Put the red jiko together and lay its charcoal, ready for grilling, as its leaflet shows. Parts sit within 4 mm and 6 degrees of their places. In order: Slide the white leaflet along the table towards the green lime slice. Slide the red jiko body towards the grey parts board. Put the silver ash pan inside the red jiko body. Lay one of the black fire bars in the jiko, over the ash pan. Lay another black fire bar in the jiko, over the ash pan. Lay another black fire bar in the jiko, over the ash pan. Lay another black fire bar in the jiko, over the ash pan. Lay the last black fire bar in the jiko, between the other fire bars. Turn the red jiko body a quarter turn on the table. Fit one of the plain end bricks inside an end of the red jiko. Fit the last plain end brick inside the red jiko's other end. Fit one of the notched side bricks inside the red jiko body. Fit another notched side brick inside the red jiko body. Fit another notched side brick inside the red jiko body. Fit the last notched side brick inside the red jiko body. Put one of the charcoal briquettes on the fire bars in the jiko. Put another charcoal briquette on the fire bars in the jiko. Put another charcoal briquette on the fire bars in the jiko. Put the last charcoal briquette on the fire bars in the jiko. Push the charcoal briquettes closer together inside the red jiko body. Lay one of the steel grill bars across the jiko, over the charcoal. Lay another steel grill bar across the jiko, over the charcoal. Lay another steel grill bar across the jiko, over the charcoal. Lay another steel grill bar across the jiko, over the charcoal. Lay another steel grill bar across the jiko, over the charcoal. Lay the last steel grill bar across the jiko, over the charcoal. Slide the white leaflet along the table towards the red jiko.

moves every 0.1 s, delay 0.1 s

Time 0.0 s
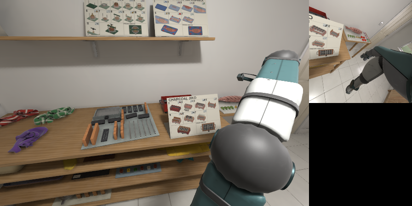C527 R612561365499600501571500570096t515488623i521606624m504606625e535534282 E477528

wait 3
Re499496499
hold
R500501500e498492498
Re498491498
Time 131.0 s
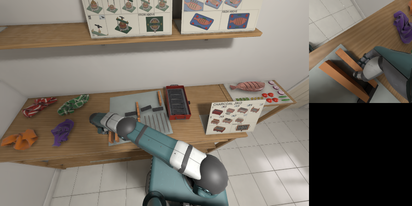C554 R408719339551584519417554484018t515530624i521564626m504564626e470612301 E507555

Ri500487496m500493497
Rt502513496
hold
hold
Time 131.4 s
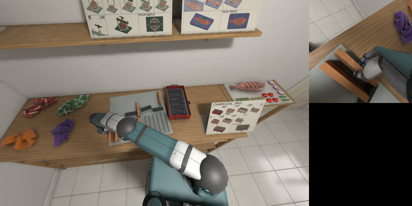C554 R408719339551584519417554484016t515532624i522563626m504563625e470612301 E507555

R501499500
hold
hold
R501499500
hold
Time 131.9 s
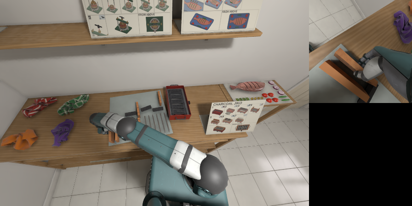C554 R408719339551584519417554484016t515532624i522563626m504563625e470612301 E507555

hold
R500484500
R501466501
R502447502500501501500
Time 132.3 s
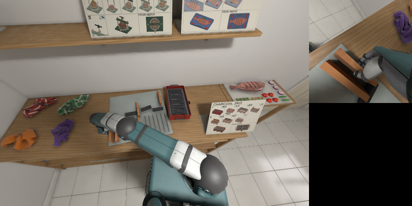C554 R409717339551584519417554484014t515532623i522561626m504562625e471610301 E507555

R508441505500503501500
R523448518501508502500
R540464532501514503500
R552480542501518504500
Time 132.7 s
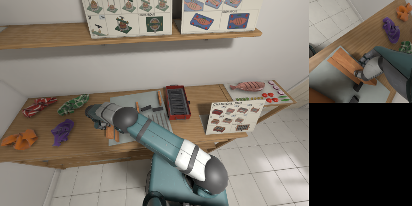C554 R412696342550585517416552488014t515533623i522561626m504562625e474589302 E507555

R555490544502520504500
R556495544502521504500
R557496545502521505500
R557496545503521505500
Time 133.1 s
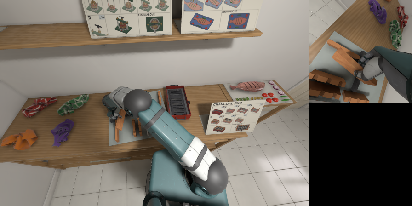C554 R434691359548588506413547513014t515533623i522561626m504562625e486575311 E507555

R558495546503521505500
R557495545503520504500
R558495545503520504500
R558495545503521504500i498488496
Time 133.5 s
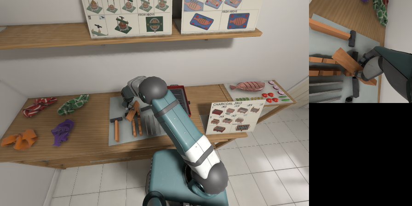C554 R456690376542591496418540541014t515533623i522561626m504562625e499570319 E507555

R559495545503521505500
R558496545504520505500
R558496545504520504500
R558496545504520504500
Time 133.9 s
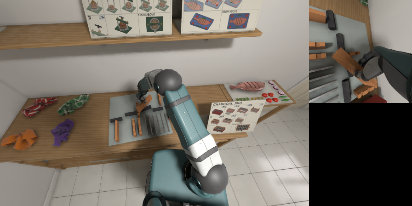C554 R479689394533594489431532565014t515532624i520561626m504562625e512569327 E507555

R559496544505519504500
R559495544505519504500
R559495544505518504500
R558495544505518504500
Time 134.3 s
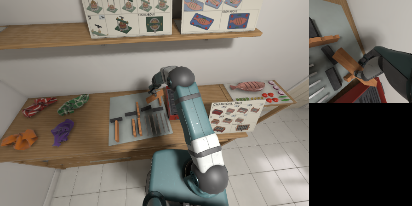C554 R502688412524596486450524583014t515532624i520561626m504561624e525571333 E507555

R558496543505517504500t500512497i500488496m501496499
R559496543506517504500
R558495543506516504500
R557495543506516504500
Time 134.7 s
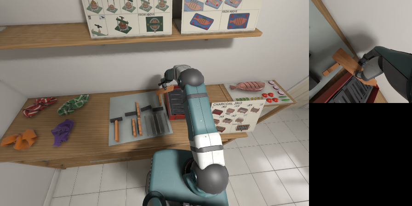C554 R525687429515598488472516595014t514532624i521560626m504562625e536578338 E507555

R555496541506514503500
R546497534505512503500
R535497526504509502500
R520497514t502513496
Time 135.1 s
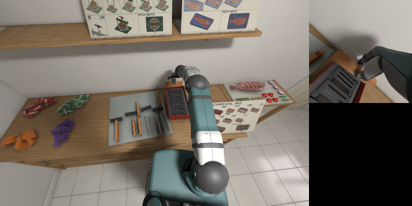C554 R546685446508599492492509599014t514532624i521560626m505562625e546590343 E507555

hold
R501498501501500500500
hold
hold
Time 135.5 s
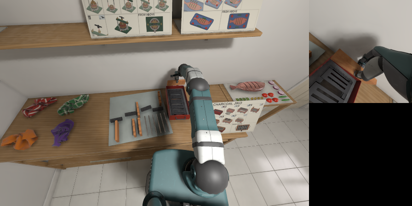C554 R551685450506600494496507600014t514532624i521560626m505562625e549594344 E507555

R501511499500504502500
R502522499500507504500
R502528499
R501524501500502501500
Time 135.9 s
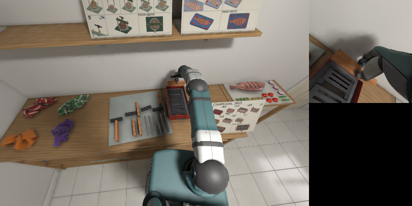C554 R551690450503600493500507600014t514532624i521560626m505562625e549598344 E507555

R500521501500501501500
R502518502
R502516502
R502518500
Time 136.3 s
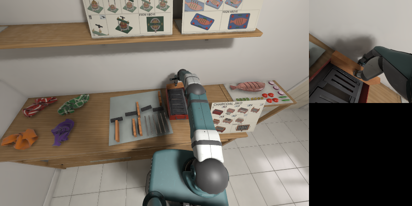C554 R551697451502600494502506600013t516531624i521559625m505561624e550606345 E507555

R501516499i499492497m500498499
R500512499
hold
hold
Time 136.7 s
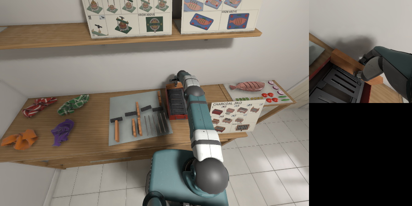C554 R550700451501600494503506600013t515530624i521558624m505560624e549609346 E507555

R500500501500500500500
hold
Rt501516495i500493498
hold
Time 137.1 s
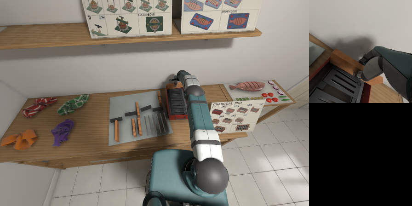C554 R550699451501600494503506600014t515530624i520558625m505560624e549608345 E507555

hold
R500500501
hold
hold
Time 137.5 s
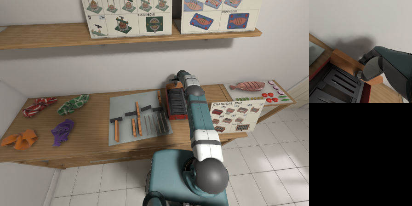C554 R550699451501600494503506600013t515531624i521559625m505561624e549608345 E507555

R500500500
hold
R500503500t500508498i500495499m500498500
R500508499499500500500t500501500i500499500m500499500
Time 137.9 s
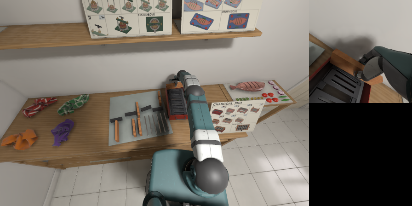C554 R550699451501600494503506600013t515531624i521559625m505561624e549608345 E507555

R500510498t500498500i500502500m500502500
Rt500497500i500505500m500505500
R500505499499499500500t500495500i500508500m500507500
Ri500508500
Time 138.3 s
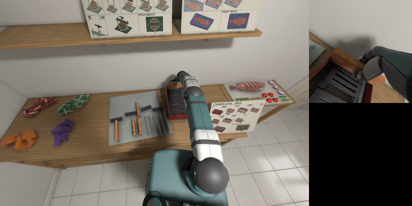C554 R550702451501600493503507600018t515529624i521561625m505563625e549610345 E507555

Rt501498500i500505500
hold
R499501500500498499500
R495503499500494497500
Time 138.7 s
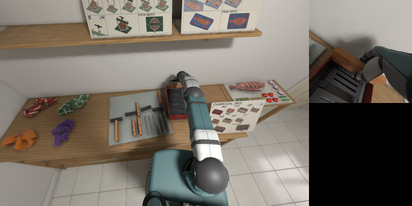C554 R550702450502600493502507600028t515525624i521568625m505568625e549611345 E507555

R494499499500493496500
R496489500
R499481500
R500483499
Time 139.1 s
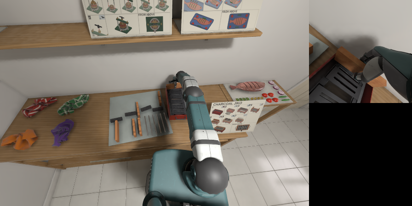C554 R549701450506600493495507600028t515525624i521569625m505568625e548609345 E507555

R500488500
hold
hold
hold
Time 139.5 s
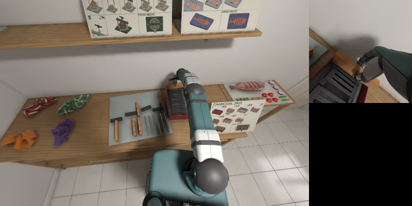C554 R549696450506600493495507600028t515525624i521569625m505568625e548605345 E507555

hold
Rt500505500i500495500m499496500
hold
Ri500495500m500496500
Rt500504500i500495500m500496500
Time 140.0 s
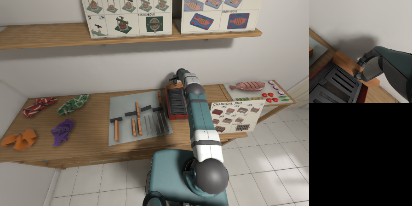C554 R549696450506600493495507600020t515529624i521564625m504565625e548605345 E507555

Ri500495500m500496500
Rt500503500i500494500m500496500
Rt500499500i500500499m500496500
Rt500505498i500496498m500500499
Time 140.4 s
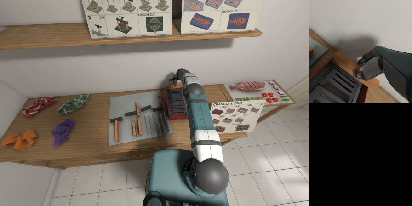C554 R549696450506600493495507600015t515530625i521561626m504561625e548605345 E507555

R500500499t501512496i500492497m500499499
Rt501517495i499489497m500497498
Rt501515496
R500498500m500496498
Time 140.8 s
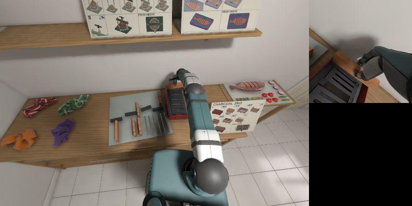C554 R549696450506600493495507600013t516533624i521561626m504561625e548604345 E507555

R500490500
R500482500
R500476499
R498477499
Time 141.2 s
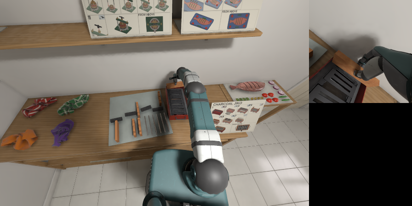C554 R549692450506600493495507600013t515533624i521561626m504561625e548602345 E507555

R495484499500499500500
R491493499500498500500
R493502499
R496505500
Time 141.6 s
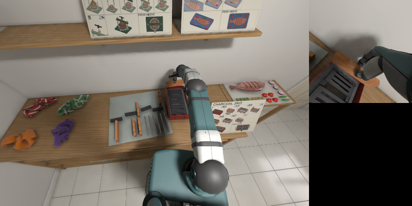C554 R546687450506600493494507600013t515533624i521561626m504561625e547596344 E507555

R499508500
R500508500
R500508500
R501507500
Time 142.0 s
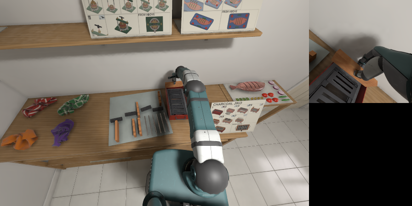C554 R546691450506600493494507600013t515533624i521560626m504561625e547599344 E507555

R501505499
hold
hold
hold
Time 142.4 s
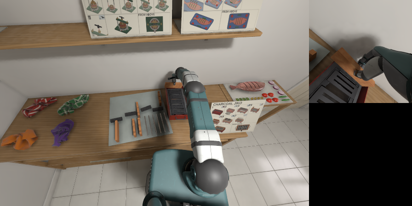C554 R546693450506600493494507600013t515532624i521560626m504561624e547601345 E507555

R507498501500501500500
R512499502
R515500503500502500500
R513501502
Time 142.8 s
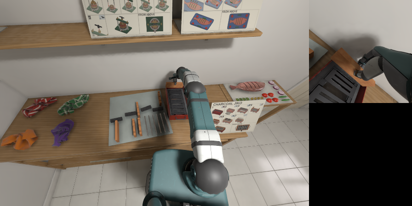C554 R549693450506600493495507600013t515532624i521560626m504561624e548601345 E507555

R508503501500501500500
R503506501
R501508501
R500510502
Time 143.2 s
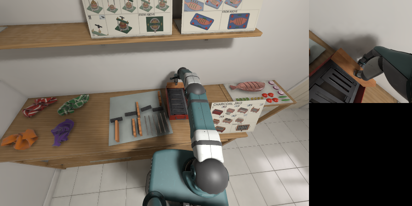C554 R551694451506600493496507600013t515532624i521560626m504561624e549604345 E507555

R499512501
R499513501
R500512500
R500510499
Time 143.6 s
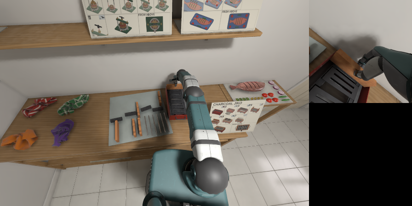C554 R550700451506600493496507600013t515532624i521560626m504561624e549610345 E507555

R500507499
hold
hold
R500502499501499499500
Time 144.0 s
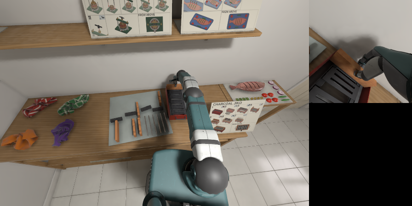C554 R550700452506600494496507600013t515532624i521560626m504561624e549612346 E507555

R500498498504499499500
R500497497507500500500
R500497497509500500500
R500499498508500500500
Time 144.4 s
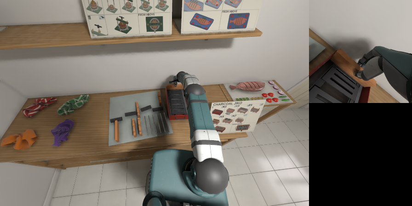C554 R550700451506600500496500600013t515532624i521560626m504561624e549605345 E507555

R500502499
R500505500
R500506500
R500504500
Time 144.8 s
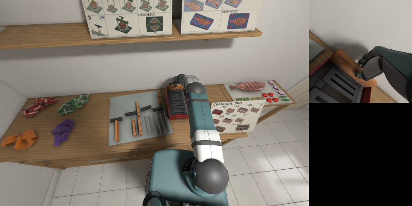C554 R550702451507600505496495600013t515532624i521560626m504561624e549603345 E507555

hold
hold
R501501501
R501502502
hold
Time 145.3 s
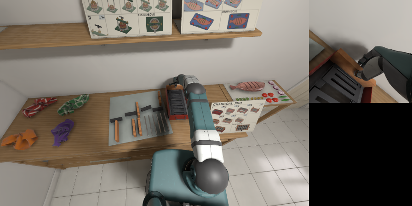C554 R550702451507600505496495600013t515532624i521560626m504561624e548604345 E507555

hold
R500500501t503515495i500489496m500497500
hold
hold
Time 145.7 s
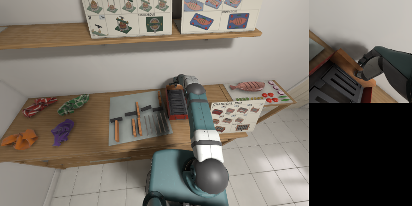C554 R550702451507600505496495600013t515532624i521560626m504561624e549604345 E507555

hold
R500499500
hold
hold
hold
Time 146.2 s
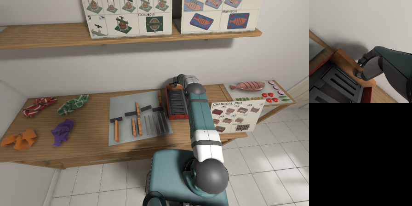C554 R550702451507600505496495600013t515532624i521559626m504561625e549604345 E507555

Rt502514496i499490496
R500502501t501507498i499495498m500499499
R501503502t500499500i500501500m500501500
Rt500498500i500503500m500503500
Rt500497500i500505500m500505500
Rt500495500i500508500m500507500
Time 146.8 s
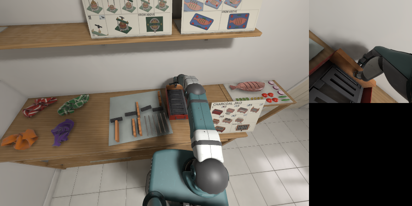C554 R550702452507600505496495600017t515529624i521561625m504562625e549605345 E507555

Rt500495500
hold
Rt500501500
R500492500t500501500
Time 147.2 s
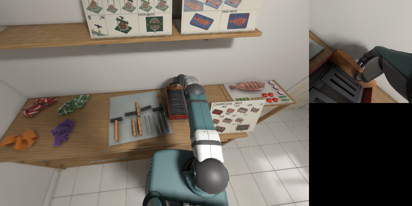C554 R550703452507600505496495600029t515524624i521568625m504568625e549605345 E507555

R499477499
R490470491499497499500
R473476477496492497500
R457488465494488496500
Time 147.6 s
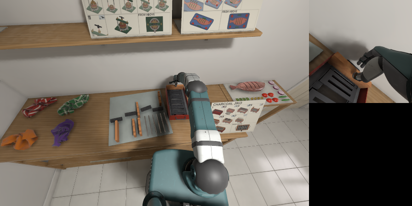C554 R549696450507600505495495600029t515525624i521568625m504568625e548597344 E507555

R448497459493486495500
R446502456493485495500
R445503456492484495500
R444504455492483495500
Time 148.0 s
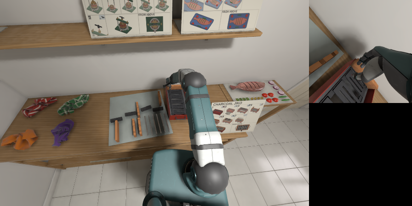C554 R531693435513599499476504597029t515525624i521568625m504568625e539583341 E507555

R443504455493482494500
R443505454493481494500
R443504454493481494500
R443504454493481495500
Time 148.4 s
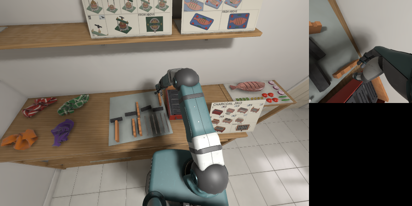C554 R509694417522597495453515587029t515525624i521568625m504568625e528575336 E507555

R443504454494480495500
R443505454494479494500
R443504453494479494500
R444504453495479494500
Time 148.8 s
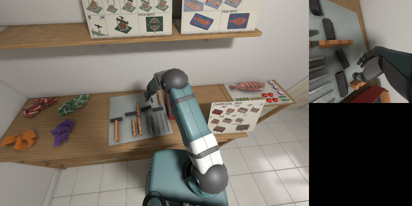C554 R487696398531595494433526569029t515525624i521568625m504568625e515572330 E507555

R444504453495479494500
R444505453495479494500
R443504453495478494500
R444504453496478494500
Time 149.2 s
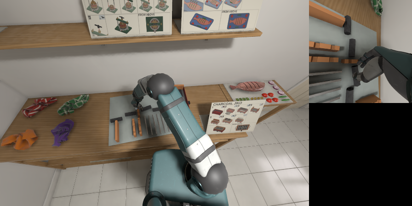C554 R465697380540592498418537544029t515525624i521568625m504568625e502572323 E507555

R445504453496478494500
R445504453496478494500
R445504452496478494500
R446504453497479494500
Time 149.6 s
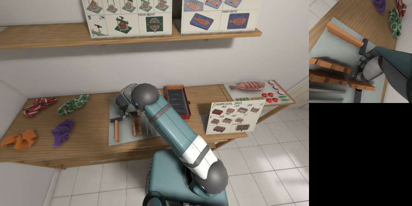C554 R443699361547588507412546514029t515525624i521568625m504568625e489576314 E507555

R448504454497479494500
R458510462498483495500
R473520476499490497500
R488522489499496499500
